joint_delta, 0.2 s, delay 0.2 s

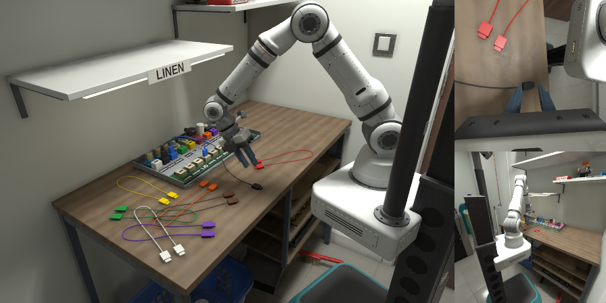R joints -43 33 106 0 71 -66, 360 278 88, -37 -34 -87, -86 -24 45, 31. Torso joints 471. Base. Camera -374 918 651, 71 -53 -47, -61 -79 -4

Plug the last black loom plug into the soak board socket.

R524511493550516126500 B500500500
